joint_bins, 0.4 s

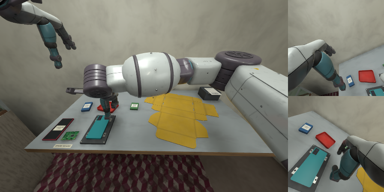R joints 134 21 -93 115 61 -93 103, 680 103 906, -1 5 -100, 99 -15 -1, 30, tips 24 24 134, 25 93 136, 8 55 93. L joints 117 50 -38 119 54 -101 46, 732 247 1190, 34 2 -94, -94 0 -34, 119, tips 22 14 152, 30 -130 154, 6 -130 154. Torso joints 278. Base. Camera 268 -12 1249, 84 -12 -52, -14 -99 0

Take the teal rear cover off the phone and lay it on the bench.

136 121 121 126 127 125 130 64 128 128 128 128 128 128 128 128 128 129 128 128 128 128 128 128 255 128 128 128 128 128 128 128 128 128 127 128 128 128
